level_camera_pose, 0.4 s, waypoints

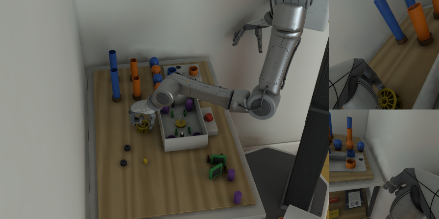R 369 1179 1704, -17 94 -28, -87 -1 49, 104, tips 9 -10 133, 25 112 135, 7 113 135, -11 113 131. L -98 1245 1271, 0 100 -1, 94 0 -34, 29, tips 13 -17 134, 16 -76 136, 7 -47 80, -11 -44 71. Base. Camera 2079, -1 68 74, 100 1 0
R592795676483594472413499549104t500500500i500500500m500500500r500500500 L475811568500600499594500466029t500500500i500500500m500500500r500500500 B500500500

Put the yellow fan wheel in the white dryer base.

L476806568500600500596500470011t501486498i502514497m500500494r500500495
